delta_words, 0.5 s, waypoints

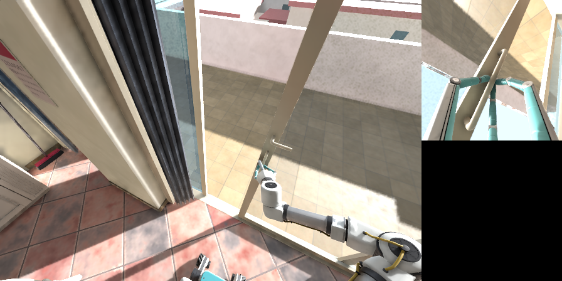R 284 822 517, 16 58 80, -98 0 20, 12, tips 0 -10 199, 3 14 198, -8 8 200. Base. Head 24 49. Camera 1872, 0 76 65, 100 0 0

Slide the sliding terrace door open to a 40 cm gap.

R left 14 up 31 near 44 tipaway 0 open 47t500471500i529506502m476511500 B500500500
